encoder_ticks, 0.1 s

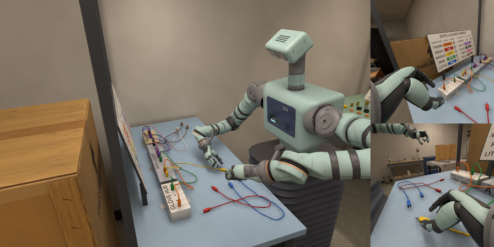R joints 11 38 -16 112 118 -89 23, 322 -126 854, -57 51 -64, 67 74 0, 14, tips 13 20 104, 13 58 105, 6 37 62. L joints 38 103 -38 124 137 -23 11, 442 242 1059, 0 -64 -77, -95 25 -21, 17, tips 13 -19 104, 12 -60 105, 5 -36 63. Torso joints 248. Base. Camera 761 818 1535, -25 -88 -40, -95 30 -5
2177,2482,1870,3322,3391,1033,2314,14,13,20,104,13,58,105,6,37,62,2485,3216,1617,3456,3602,1789,2172,17,13,-19,104,12,-60,105,5,-36,63,248,0,0,2048

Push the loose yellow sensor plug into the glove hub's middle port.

2162,2464,1859,3315,3366,1042,2294,14,13,20,104,13,58,105,6,37,62,2486,3215,1616,3455,3601,1788,2173,17,14,-18,104,12,-60,105,5,-36,62,248,0,0,2048
